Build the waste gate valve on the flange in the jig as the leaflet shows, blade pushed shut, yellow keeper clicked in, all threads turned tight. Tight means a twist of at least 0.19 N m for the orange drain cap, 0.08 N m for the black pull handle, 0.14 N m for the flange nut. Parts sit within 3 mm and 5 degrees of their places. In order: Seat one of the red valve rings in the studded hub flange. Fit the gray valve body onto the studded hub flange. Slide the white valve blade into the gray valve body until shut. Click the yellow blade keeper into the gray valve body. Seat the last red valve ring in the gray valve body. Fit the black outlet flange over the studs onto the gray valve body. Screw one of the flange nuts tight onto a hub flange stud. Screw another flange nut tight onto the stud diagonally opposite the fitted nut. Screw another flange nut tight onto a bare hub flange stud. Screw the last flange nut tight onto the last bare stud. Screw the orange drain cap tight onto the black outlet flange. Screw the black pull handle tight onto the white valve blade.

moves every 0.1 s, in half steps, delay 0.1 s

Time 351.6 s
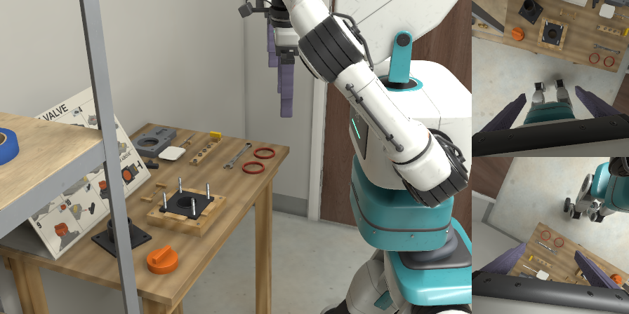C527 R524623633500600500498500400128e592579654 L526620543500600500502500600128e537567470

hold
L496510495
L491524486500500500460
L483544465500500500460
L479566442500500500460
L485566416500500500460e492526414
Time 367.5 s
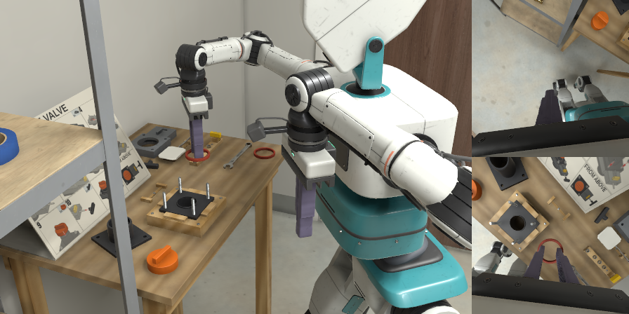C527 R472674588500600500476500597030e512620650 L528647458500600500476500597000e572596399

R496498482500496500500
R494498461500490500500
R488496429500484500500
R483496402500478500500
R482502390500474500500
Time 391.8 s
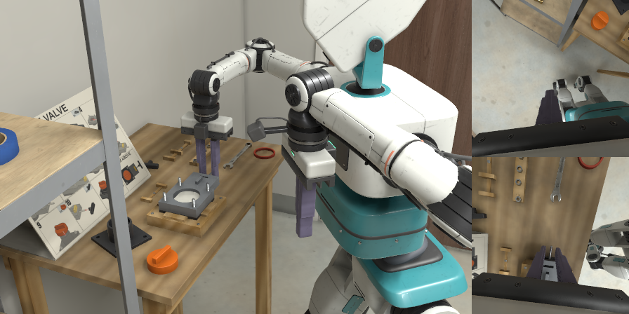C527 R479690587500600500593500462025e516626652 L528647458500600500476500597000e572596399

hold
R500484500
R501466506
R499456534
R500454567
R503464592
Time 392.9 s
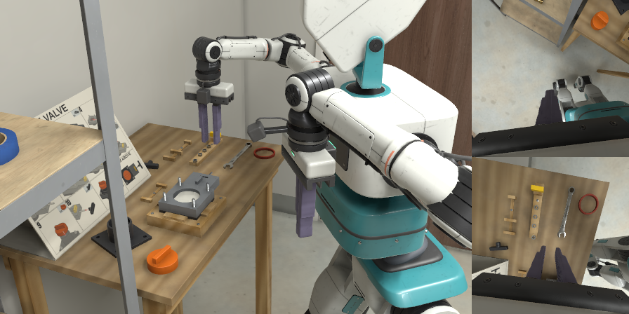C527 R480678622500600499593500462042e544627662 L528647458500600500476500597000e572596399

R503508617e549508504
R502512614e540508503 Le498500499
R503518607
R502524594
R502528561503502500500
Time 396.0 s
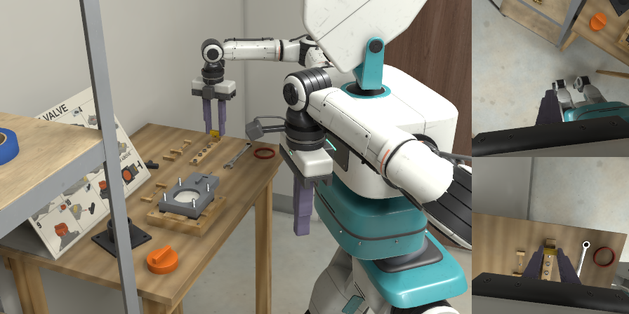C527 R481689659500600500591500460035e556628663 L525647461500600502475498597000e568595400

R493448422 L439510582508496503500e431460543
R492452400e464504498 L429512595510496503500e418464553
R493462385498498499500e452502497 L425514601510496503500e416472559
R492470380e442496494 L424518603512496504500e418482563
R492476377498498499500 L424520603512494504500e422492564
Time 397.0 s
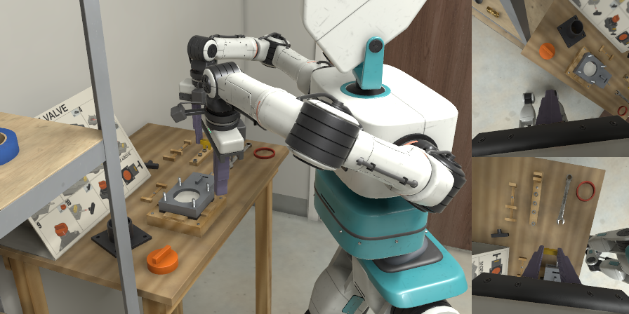C527 R477673597499600501592501462035e521624655 L486657515494598519468480592000e526587437

R492506390 L424534598512494507500e448528576
R496516422 L426538599512494507500e453532580
R497522458 L428544596511496506500
R498516483497498500500 L433550590511496506500
L439554579511494506500
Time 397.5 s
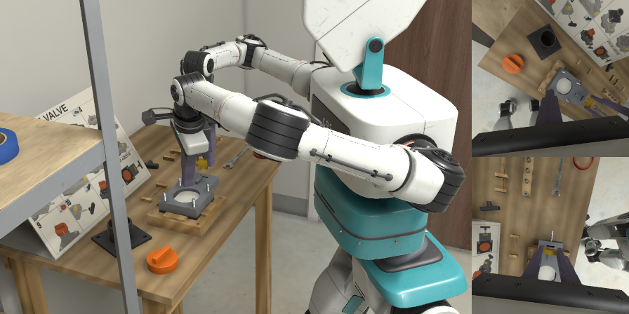C527 R476676579500600500593500462035e507622646 L466669541490595528464470589000e513598459

R500500500 L459548552508496506500
L478536526
L488520509
hold
hold
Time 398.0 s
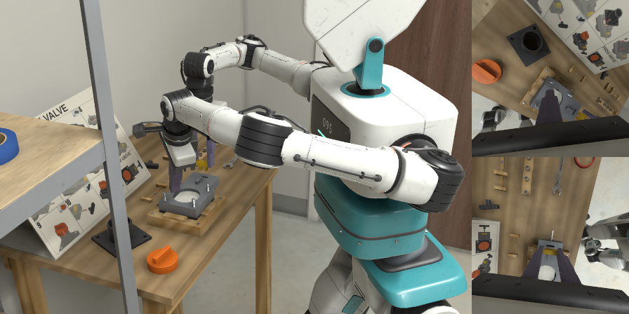C527 R476676579500600500593500463035e507622646 L460677549487594531464466587000e511604466

hold
R500512500 L500514500
R500522500501502498500 L500530500
R500524500 L500534500
R500520500 L498530499
R500516500 L499524502
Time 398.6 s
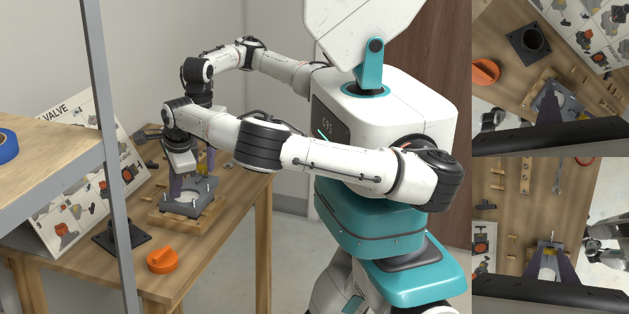C527 R476680579500600500592500462035e507623646 L460683549487594531464466587000e510608466

R500514500 L500516503
L500508500
R500504500
hold
hold
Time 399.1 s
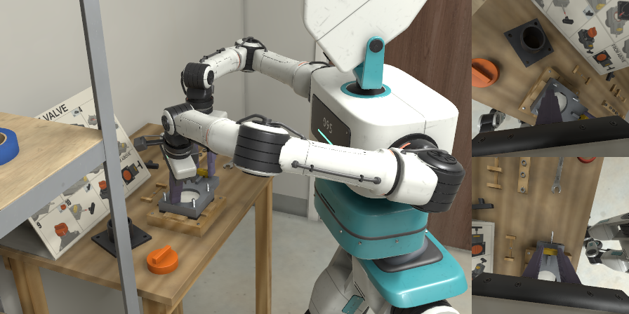C527 R476683579500600500592500462035e508624646 L460685549487594531464466587000e509608466

R498506499 L500512500
R498512499 L499514502
R498514499
R498514499
R498516499
R498520499
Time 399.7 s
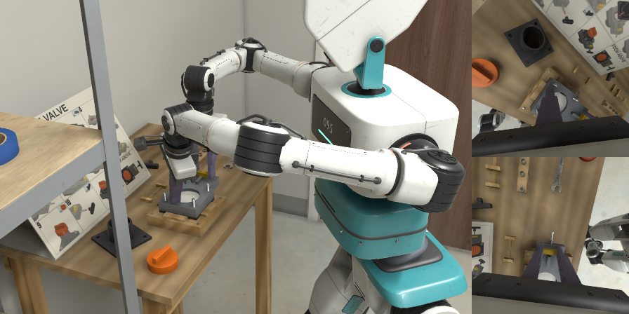C527 R476684579500600501592501462035e507625646 L460685549486594531464466587000e509609466

R498524499498500499500
R498528499
L499514502501500498500
hold
hold
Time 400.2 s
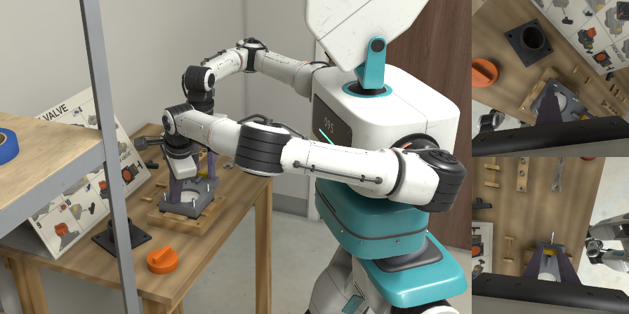C527 R476685579500600500592500462035e508625647 L460684549486594532464465587000e509609466

R498522499
R498516499
R498510499
R498504499
R498498499
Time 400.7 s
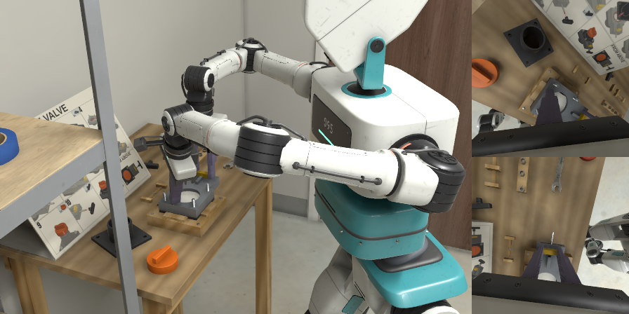C527 R476685579500600500592500462035e508625647 L460685549486594532464465587000e509609466

R498492499
hold
hold
hold
R498500499 L500508500
R498504499 L501504498
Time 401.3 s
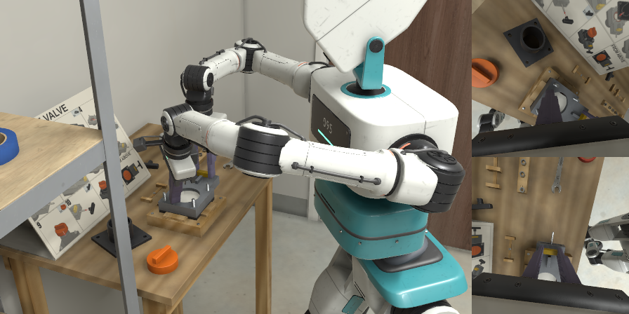C527 R476684579500600501592500461035e507625646 L460685549487594532464465587000e509609466

L501502498
hold
hold
R500500500500500500517
hold
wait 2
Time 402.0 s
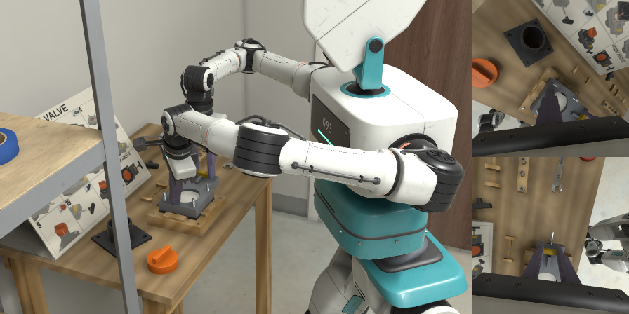C527 R476684579500600500592500462035e508625647 L460685549487594532464465587000e509609465

hold
hold
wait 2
R502486501500502500500 L502484497
R507470510500504500500 L504464491498500499540e508472496
R527466538500512500500 L514446475498496499540e514458478
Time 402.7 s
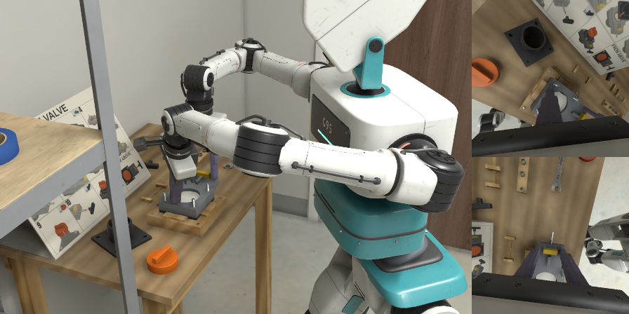C527 R476682579500600500592500461052e509624647 L460682548487594532464466587000e510606465

R547470565500522500463 L526446455497490498540
R559482584500526500500 L542460427495484494539
R566496592500528500500 L556478402492478491500
R568508593501530498500 L563486392492474491500
R567514595501530498500 L565486389492472491500e551456418
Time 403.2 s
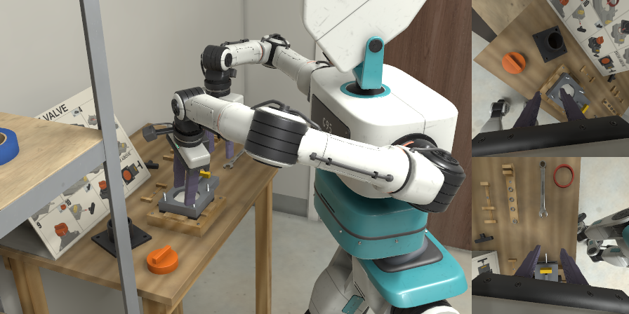C527 R491677600499600499581500441032e537626661 L471672529487596525450472582050e519593446

R567518595501528498500e641524518 L565488389490472490500e557458423
R567522595501528498500 L567488390490474490500e561468425
R566526592501530498500e642506486 L565488389491474488500e565478426
R565528591501530498500e638492473 L566486387491472488500e570484430
R560528587503528500500e619498464 L566486387488472489500e573490432
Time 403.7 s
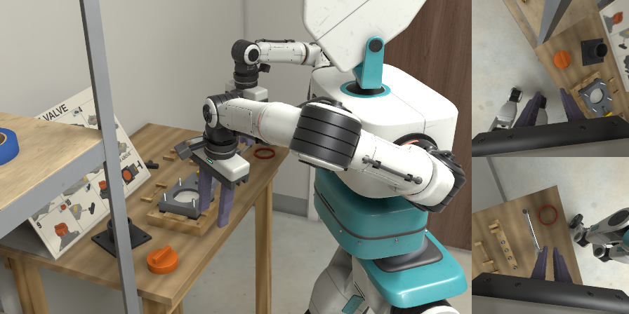C527 R509683626500600499561499421015e578630660 L489668499489598515429482568050e537585424

R554530578503524500500e595504463 L567486390488474489500e576496435
R535532551501516498500e558504473 L567486390491474488500e581502438
R516530522501508498500 L565488389491472488500e584510441
R505518506 L563488392490474490500e582518447
R500506503 L557488403490476490500e576524455
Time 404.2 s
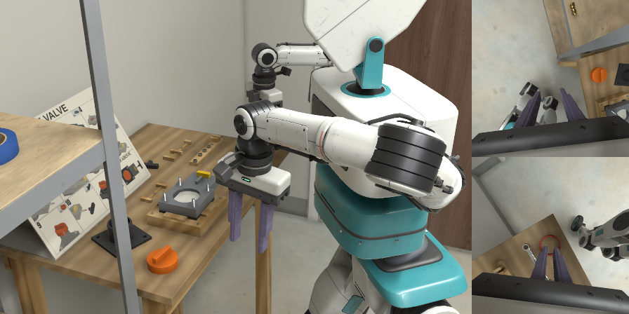C527 R519691640500600499548499412015e592631654 L507664469496600505413494548050e560587407

L545490426492482491500e556522469
L529494452495488494500e536514482
L514498475
hold
hold
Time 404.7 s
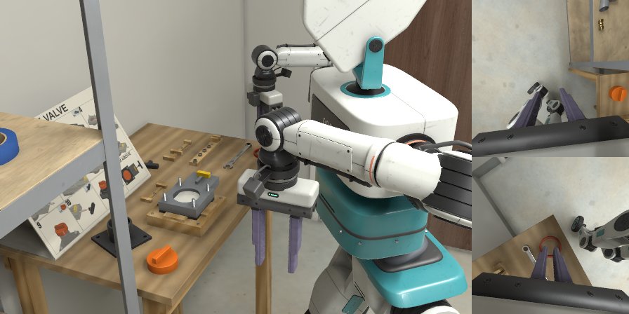C527 R519692640500600500548500412015e592631654 L516662455500600501407499537050e570591401

hold
R500518500
R501534498
R500538500
R500534500502500501519
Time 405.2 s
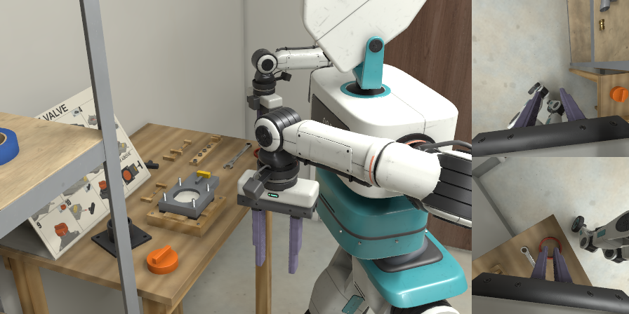C527 R519696640501600500548500412015e592630654 L516662455500600500407500537050e570591402

R500520500
R500506500
hold
hold
hold
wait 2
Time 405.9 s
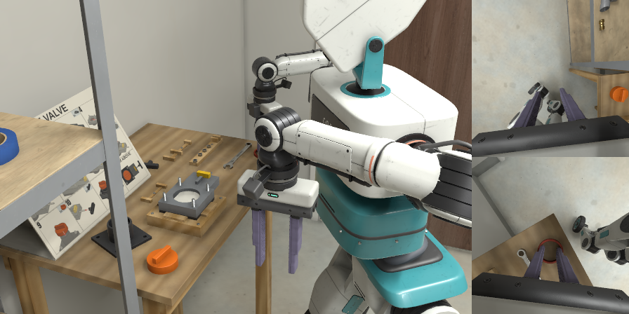C527 R519700640500600500548500412030e593630654 L516662455500600500407500537050e570591402

R498482499e497506500
R496464495500498500500e493506502
R485448474500484500500e475500514
R470440450500468500500e445494527
R455442429498456499500e411492536
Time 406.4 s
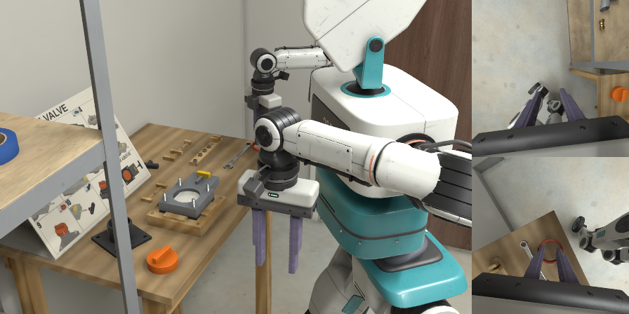C527 R515689634499600501558501419030e587631657 L516662455500600500407500537050e570591402

R445450414498450499500e381492539
R441458406500448500500e362490532
R440466403500448500500
R438472402498448499500
R438476399498448499500
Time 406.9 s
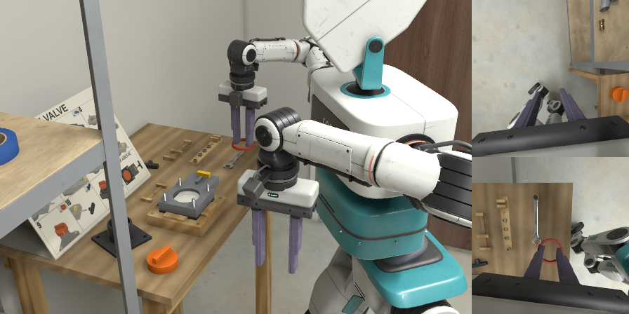C527 R499678609500600501590500456030e548627663 L516662455500600500407500537050e570591402

R436480398497448500500
R436484398499448502500
R437488401499448502500e374482438
R437490401499448502500e387482431
R435492399499448502500
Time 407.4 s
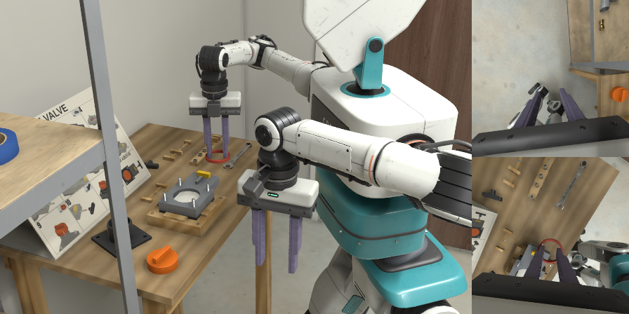C527 R482674581500600501600500505030e510623648 L516662455500600500407500537050e570591402

R436498398497448500500
R439504405497450500500
R448510416499456502500
R463516443499470502500
R477520470499484502500
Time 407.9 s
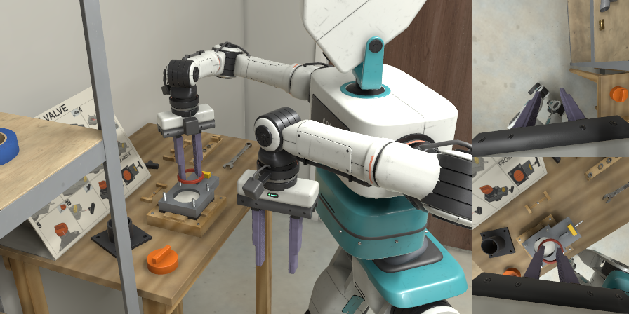C527 R468675557501600501589499545030e490623627 L516662454500600500407500537050e570591402

R490514490
R497506498
R499500502499500502500
R499500502
hold
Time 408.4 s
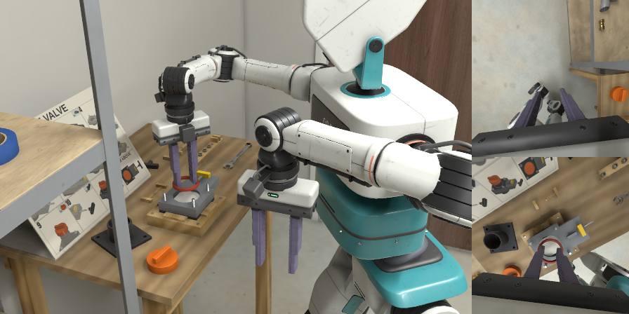C527 R466677556500600500588500548030e489624626 L516662455500600500407500537050e570591402

hold
hold
R500510500
R499524502
R499536502
R499542502
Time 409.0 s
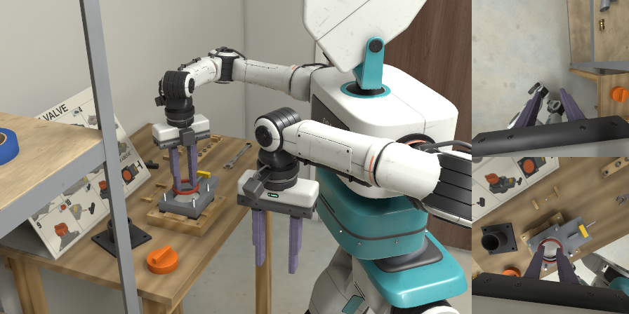C527 R466682556500600500588500548030e490626626 L516662455500600500407500537050e570591402

R500534500
R502522501
R500512500
hold
hold
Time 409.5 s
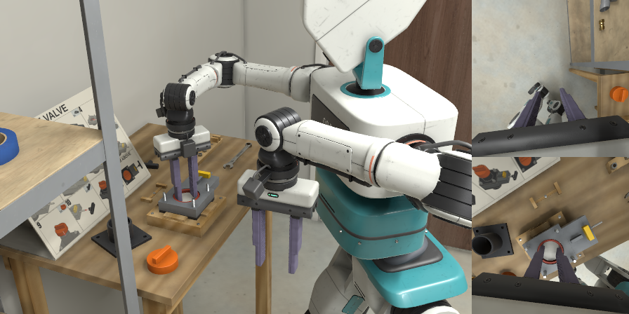C527 R466687556500600500588500548030e490628627 L516662455500600500407500537050e570591402

R500502500500500500490
R500502500500500500490
R500500500500500500490
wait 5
R498482499500500500497
R497460498500502500500e498478496
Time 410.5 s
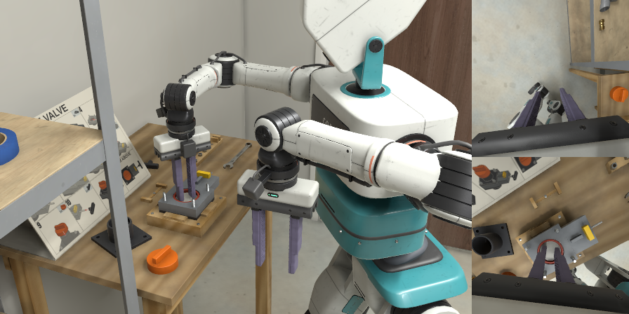C527 R466687556500600500588500548020e490628627 L516662455500600500407500537050e570591402

R489432492500506500500e492464484
R478410486500508500540e488458476
R460404473500510500540e481450456
R441416461500512500540e478440439
R424460448500512500540e475460426
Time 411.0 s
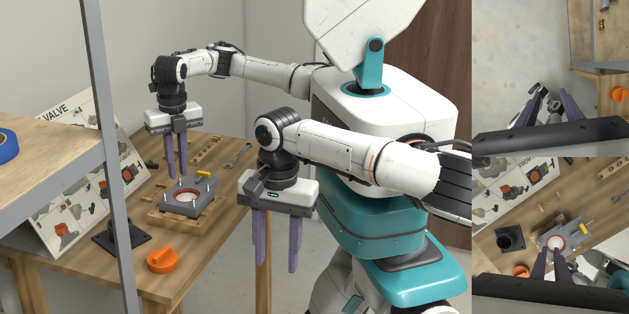C527 R459665551500600500591500541021e486615617 L516662455500600500407500537050e570591402

R411506441500512500540e471492416
R410546443502512501532e474514418
R418568446500512503500e477526420
R426578452500512503500e483530425
R434578458499510502500
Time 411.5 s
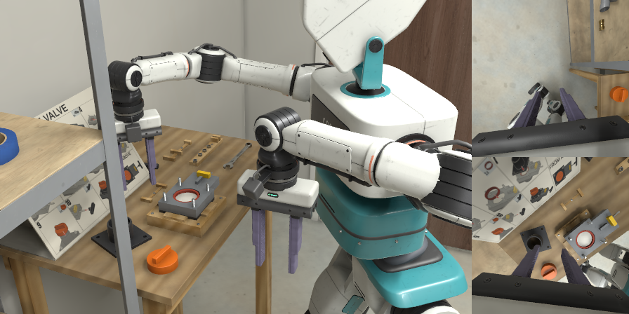C527 R437672536501600501595499530057e479617594 L516662455500600500407500537050e570591402

R456564472498506503500
R480548487499504504500
R494526498
hold
hold
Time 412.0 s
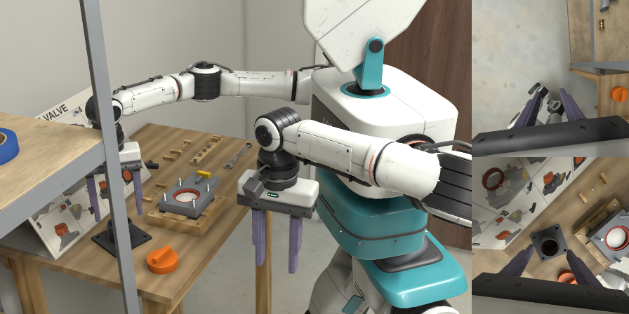C527 R429684531500600500597500526086e478622588 L516662455500600500407500537050e570591402

hold
hold
R497514500
R496526499
R497534500
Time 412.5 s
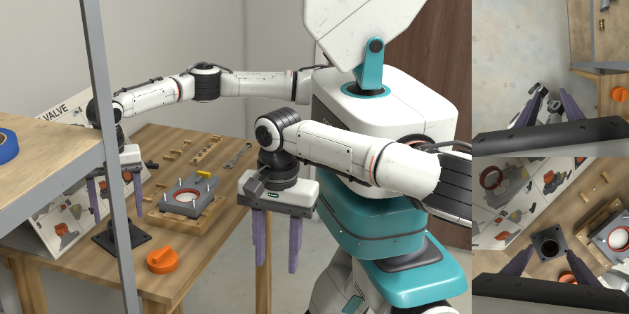C527 R428687531500600500597500526086e478624587 L516662455500600500407500537050e570591402

R499536502
R499534502
R500528500
R500516500
hold
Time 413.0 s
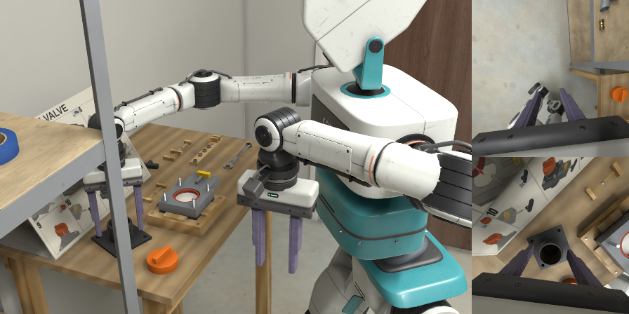C527 R428695532500600500597500526086e478628588 L516662455500600500407500537050e570591402

hold
R500498500500500500460
R500498500500500500460
R500500500500500500460
R500500500500500500460
R500500500500500500460
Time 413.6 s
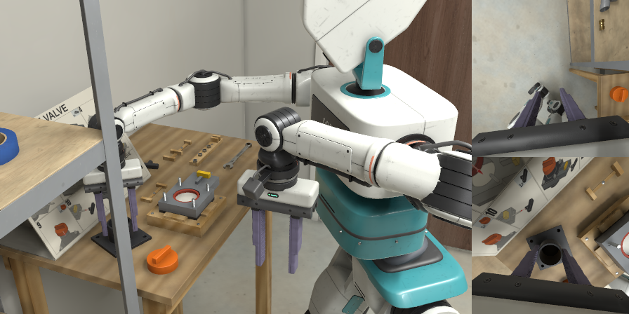C527 R428695532500600500597500526057e478628588 L516662455500600500407500537050e570591402

R500500500500500500490
R500500500500500500490
R500500500500500500490
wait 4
R500482500
R503460500500498500500
R512434507500488500500e502462514
R526414515500476500500
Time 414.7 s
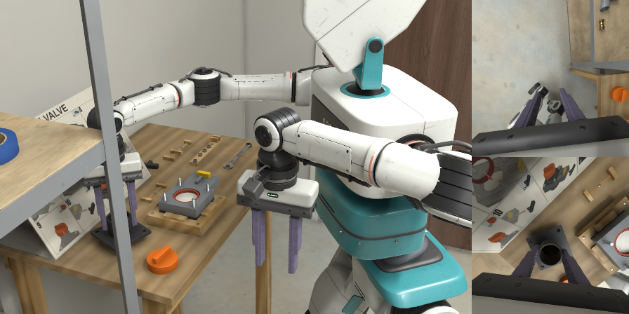C527 R429687532500600500596500530057e478623589 L516662455500600500407500537050e570591402

R547408527500468500500
R567416537500466497500
R581442545500466497500
R583470547501468498500e520490577
R559500534501478498500e515498554
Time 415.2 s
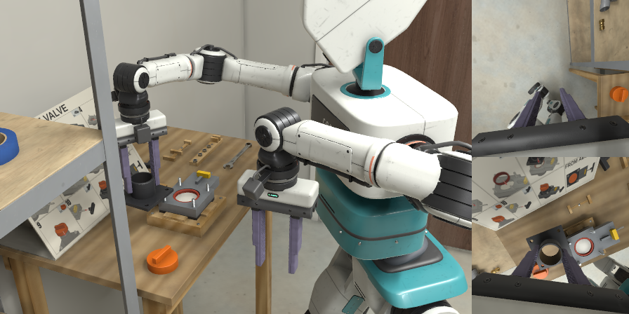C527 R447668542499600500582501557057e482616608 L516662455500600501407500537050e570591402

R531518518500490497500
R512520507501496496500
hold
hold
hold
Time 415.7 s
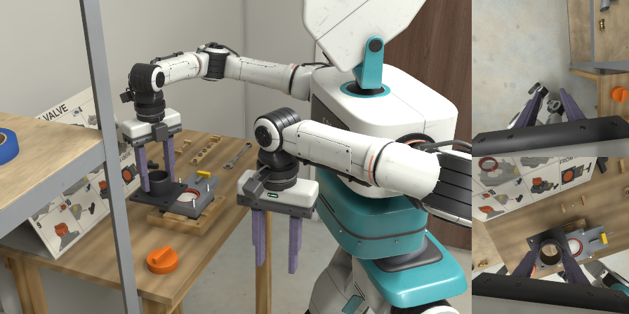C527 R451671545500600500579500561057e483617611 L516662455500600500407500537050e570591402

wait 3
R513500510
R527500520
R542500534
R552500541500502500500
R550502540
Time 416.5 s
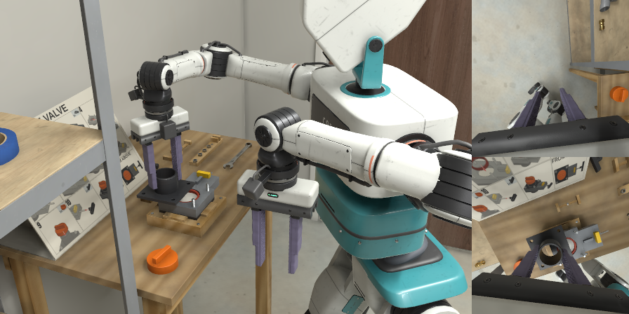C527 R458671550500600500579500561057e487618620 L516662455500600501407500537050e570591402

R543504532
R527510520
R511514508
R502516501
R500514500
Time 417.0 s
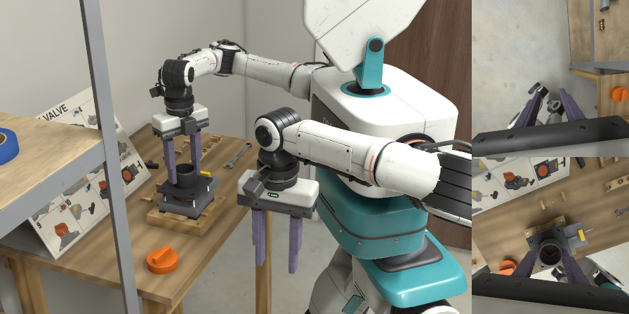C527 R466674556500600500579500561057e490620626 L516662455500600501407500537050e570591402

R500508500
hold
hold
R500508500
R500518500
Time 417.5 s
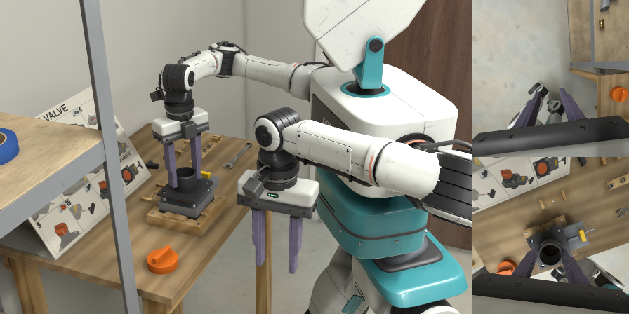C527 R466676556500600500579500561057e490621627 L516662455500600500407500537050e570591402

R500518500
R500514500
hold
R500502500
hold
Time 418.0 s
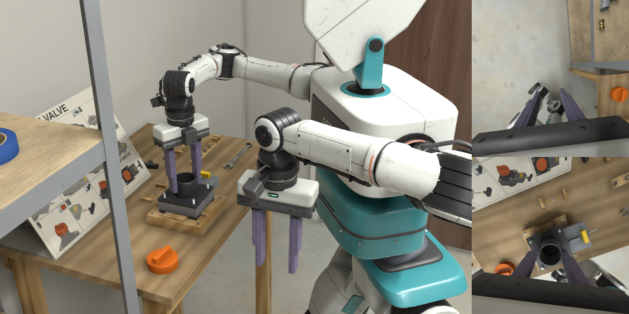C527 R466679556500600500579500561057e490623627 L516662455500600500407500537050e570591402

hold
R500502500500500500523
hold
hold
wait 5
R499480504500502500500e503484502
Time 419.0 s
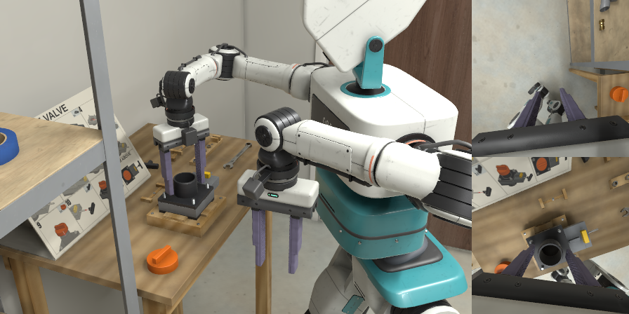C527 R466680556500600500579500561080e490623627 L516662455500600500407500537050e570591402

R500456510500504500500
R500426523500510500500
R501404538500514500460
R501398558500516500460e530456530
R504402575500518500460e546444542
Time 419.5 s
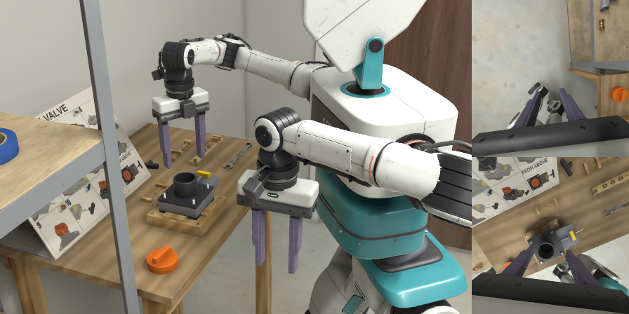C527 R466659565499600500585501552080e495614631 L516662455500600501407500537050e570591402

R505418594501518498500e555456551
R507438608501518498460e561474555
R506466619501518498477e565502561
R505492624502518501500e564522558
R505520621502518501500e564538555
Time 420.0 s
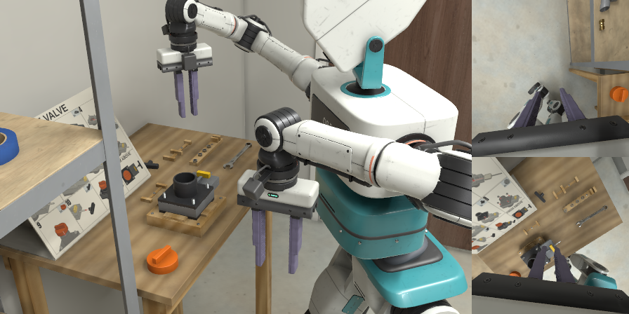C527 R468645595500600499593501537021e512610647 L516662455500600501407500537050e570591402

R506542616503518500500e565548551
R506564609503518500500e565550543
R504580598503518500500
R502594584501518498500
R502602571500518500500
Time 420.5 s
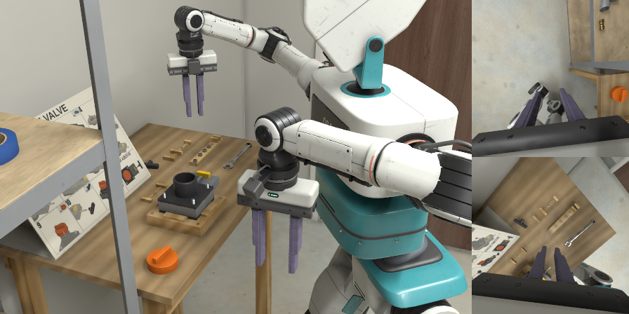C527 R469664624500600499598500520021e530623659 L516662455500600501407500537050e570591402

R503606557502516501500
R503604542502516501500
R502580524502510501500
R500552510502504501500
R499526502
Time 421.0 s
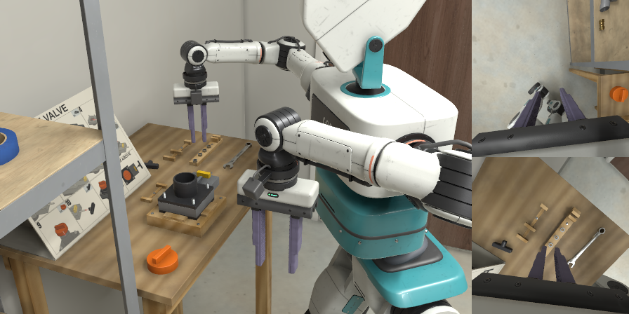C527 R470688634500600500600500509021e539629661 L516662455500600500407500537050e570591402

hold
R500500500
hold
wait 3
R500516500500498500500
R502534501500496500500
